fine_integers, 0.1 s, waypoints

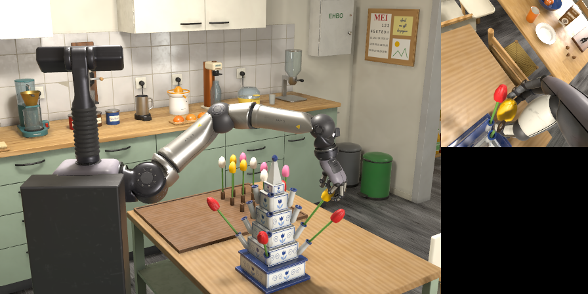R 87 -674 296, 46 17 -87, -66 -59 -47, 37, tips 13 13 105, 20 62 105, 5 63 105, -8 35 50. Base. Camera -1265 -337 833, 96 -2 -28, -2 -100 -1
8699,-67371,29568,-24627,11702,-4987,3745,1295,1281,10454,1991,6232,10495,506,6339,10536,-821,3496,5001,0,0,0

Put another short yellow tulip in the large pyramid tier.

8632,-68289,31386,-24634,11700,-4997,4895,1296,791,10448,1990,7009,10489,491,7026,10520,-821,3404,5326,-35,-14,1
